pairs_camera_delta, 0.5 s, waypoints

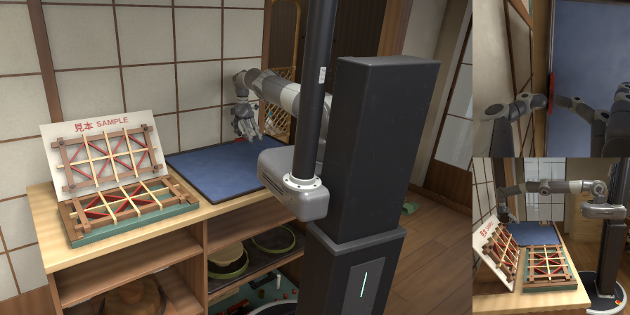R 28 -108 1717, -1 92 38, 56 32 -76, 12, tips 0 -19 158, 30 122 159, 0 17 160, -30 125 157. Base. Camera 1432, 3 -91 -41

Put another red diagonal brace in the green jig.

position x=+0 y=+6 z=+3 rotation rx=+0.1 ry=+0.0 rz=+0.0 grip=+1 thumb thumb_x=+0 thumb_y=-1 thumb_z=+1 index index_x=+0 index_y=+3 index_z=-3 middle middle_x=+0 middle_y=+0 middle_z=+0 ring ring_x=+0 ring_y=+0 ring_z=+0 | base forward=+0 left=+0 turn_left=+0.0
